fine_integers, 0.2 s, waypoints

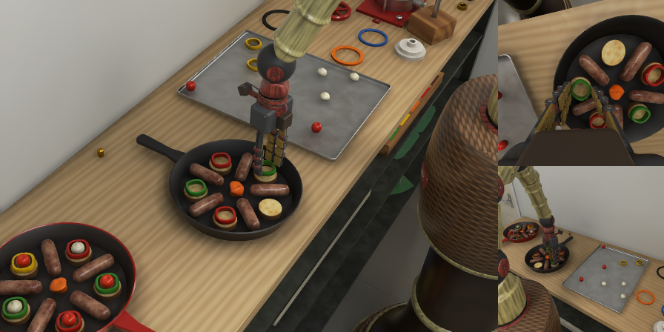R 562 -25 61, -1 0 -100, 61 80 -1, 45. Base. Camera 621 1237 1226, -1 -73 -68, -100 -5 7
56168,-2535,6088,-10005,-29645,55,4488,0,0,0

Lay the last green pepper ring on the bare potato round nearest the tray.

56168,-2535,5088,-10014,-29664,44,4195,88,-51,10
